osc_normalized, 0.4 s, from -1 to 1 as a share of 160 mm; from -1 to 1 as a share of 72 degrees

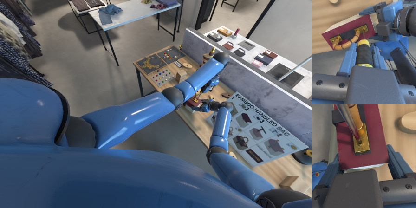R 613 -146 942, 32 62 -72, 88 -47 0, 83. L 623 -134 1126, -1 0 -100, -86 -50 0, 31. Base. Head 18 60. Camera 93 20 1719, 48 15 -87, 31 -95 0

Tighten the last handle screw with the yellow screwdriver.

[0.000, 0.000, 0.000, 0.000, 0.000, 0.000, -0.66, -0.005, 0.002, -0.001, -0.004, 0.002, -0.625, 0.99, 0.000, 0.000, 0.000, 0.000, 0.000]
